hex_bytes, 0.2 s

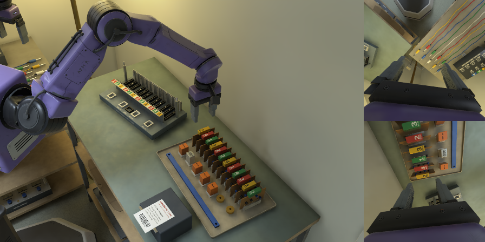R 74 866 934, -1 100 0, -89 -1 -47, 57. L -626 752 1237, 1 100 0, -91 0 40, 94. Base. Camera 1018, 0 69 72, 100 0 0

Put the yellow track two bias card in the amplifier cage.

8047FB81E8127F67F964B800800800800800800000800800800
